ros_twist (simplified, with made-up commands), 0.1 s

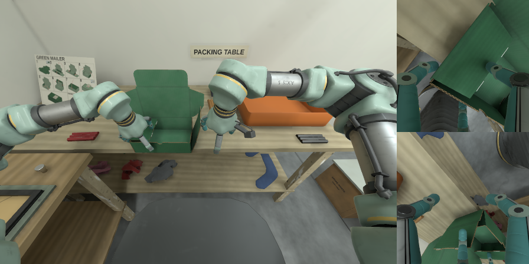R 456 -70 120, 31 -1 -95, -34 93 -11, 96, tips 0 -57 147, 49 28 146, -49 28 147. L 499 226 67, 36 0 -93, 87 -35 34, 98, tips 0 56 147, 51 -29 147, -49 -29 146. Base. Head 0 42. Camera 109 0 457, 74 0 -67, 0 -100 0

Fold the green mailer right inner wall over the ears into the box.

right_twist: {linear: {x: 0.002, y: 0.102, z: -0.008}, angular: {x: 0.00, y: 0.00, z: 0.00}}
right_gripper: {position: 0.097}
right_thumb: {thumb_x: 0.000, thumb_y: 0.000, thumb_z: 0.000}
right_index: {index_x: 0.000, index_y: 0.000, index_z: 0.000}
right_middle: {middle_x: 0.000, middle_y: 0.000, middle_z: 0.000}
left_twist: {linear: {x: 0.000, y: 0.000, z: 0.000}, angular: {x: 0.00, y: 0.00, z: 0.00}}
left_gripper: {position: 0.096}
left_thumb: {thumb_x: 0.000, thumb_y: 0.000, thumb_z: 0.000}
left_index: {index_x: 0.000, index_y: 0.000, index_z: 0.000}
left_middle: {middle_x: 0.000, middle_y: 0.000, middle_z: 0.000}
cmd_vel: {linear: {x: 0.000, y: 0.000}, angular: {z: 0.00}}
head: {pan: 0.00, tilt: 0.00}
